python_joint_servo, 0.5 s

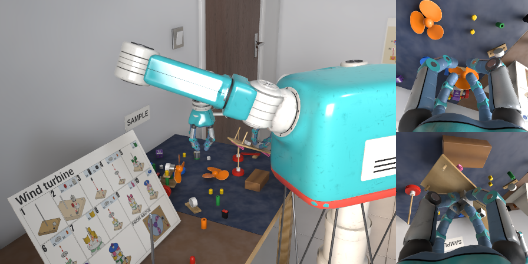R joints 84 18 -75 107 70 -67 12, 334 117 138, 10 43 -90, -11 90 42, 15, tips 0 -13 122, 17 0 123, 0 14 122, -20 0 122. L joints 100 88 -103 134 -84 69 -92, 336 322 159, 1 0 -100, -89 -45 -1, 23, tips 0 18 123, 18 0 123, 0 -18 123, -18 0 123. Torso joints 420. Base. Camera -802 737 689, 88 -31 -37, -34 -94 -1
right.servo_j([1.468, 0.311, -1.305, 1.868, 1.213, -1.168, 0.212])
right.gripper.move(0.015)
right.move_thumb(0.000, -0.013, 0.122)
right.move_index(0.017, 0.000, 0.123)
right.move_middle(0.000, 0.014, 0.122)
right.move_ring(-0.020, 0.000, 0.122)
left.servo_j([1.740, 1.535, -1.800, 2.333, -1.471, 1.202, -1.597])
left.gripper.move(0.023)
left.move_thumb(0.000, 0.018, 0.123)
left.move_index(0.018, 0.000, 0.123)
left.move_middle(0.000, -0.018, 0.123)
left.move_ring(-0.018, 0.000, 0.123)
torso.move(0.420)
base.move(0.000, 0.000, 0.000)

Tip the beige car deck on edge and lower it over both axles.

right.servo_j([1.363, 0.367, -1.224, 1.981, 1.035, -1.142, 0.580])
right.gripper.move(0.000)
right.move_thumb(0.000, 0.007, 0.109)
right.move_index(-0.013, 0.000, 0.102)
right.move_middle(0.000, -0.014, 0.102)
right.move_ring(0.010, 0.000, 0.104)
